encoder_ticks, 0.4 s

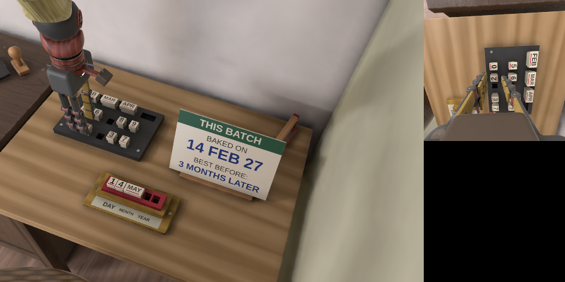R joints 1 24 31 94 0 32 -69, 580 -7 67, -1 0 -100, 93 -37 -1, 36. Torso joints 250. Camera -30 -222 785, 60 -10 -79, -5 -100 8
2058,2322,2400,3115,2051,2408,1259,36,250

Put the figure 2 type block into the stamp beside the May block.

2058,2339,2408,3108,2051,2390,1259,36,250
